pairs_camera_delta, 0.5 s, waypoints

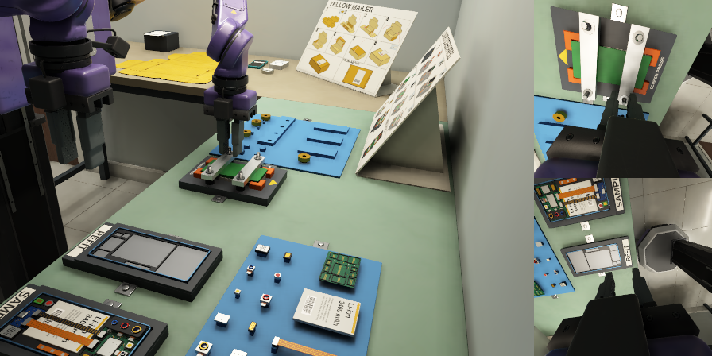R -254 -31 593, -4 89 46, -95 -18 27, 33. L -76 -63 906, -4 89 46, -95 -18 27, 19. Base. Camera 411, 4 -89 -46

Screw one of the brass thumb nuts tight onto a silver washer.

R: position x=+0 y=+0 z=+0 | L: position x=+11 y=-55 z=+48 rotation rx=+1.3 ry=-30.1 rz=-15.6 grip=+18 | base forward=+0 left=+0 turn_left=+0.0
